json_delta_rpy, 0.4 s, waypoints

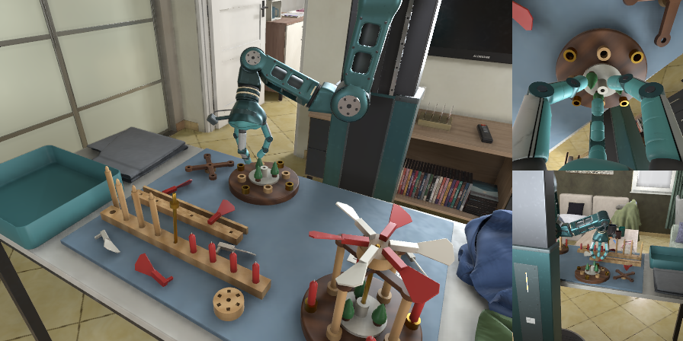R 191 -248 123, -7 5 -100, -98 -19 6, 32, tips 0 -25 153, 21 12 152, -21 12 153. Base. Camera 892 179 566, -74 -43 -52, -51 86 1

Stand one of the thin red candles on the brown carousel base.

{"arm": {"position": {"x": 112.0, "y": 29.2, "z": -1.8}, "rotation": {"roll": 0.0, "pitch": -3.7, "yaw": 28.0}, "thumb": {"thumb_x": 0.0, "thumb_y": -0.3, "thumb_z": 0.1}, "index": {"index_x": 0.4, "index_y": 0.1, "index_z": 0.1}, "middle": {"middle_x": -0.4, "middle_y": 0.1, "middle_z": 0.2}}, "base": {"forward": 0.1, "left": 0.0, "turn_left": 0.0}}
